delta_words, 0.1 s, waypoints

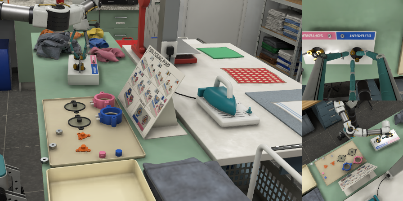R -329 623 1949, 0 100 0, -34 0 -94, 28, tips 0 -20 199, 18 10 200, -18 10 199. Base. Camera 752, 3 40 92, 100 -7 0

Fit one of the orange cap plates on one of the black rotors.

R right 11 up 24 near 60 tipaway 0t500500500i500500500m500500500 B500500500
